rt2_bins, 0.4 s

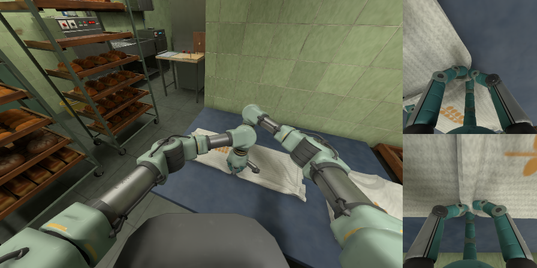R 659 -246 20, 13 -5 -99, 79 60 7, 5, tips 0 -11 147, 11 7 147, -6 4 148. L 474 -163 19, 0 0 -100, -92 38 0, 7, tips 0 4 148, 12 -7 147, -14 -8 147. Base. Head 0 42. Camera 109 -2 597, 74 0 -67, 0 -100 0

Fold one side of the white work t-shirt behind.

0 128 128 133 128 128 128 181 128 128 128 128 128 128 128 128 128 128 128 133 128 128 128 181 128 113 114 111 137 108 145 137 109 128 128 128 128 128
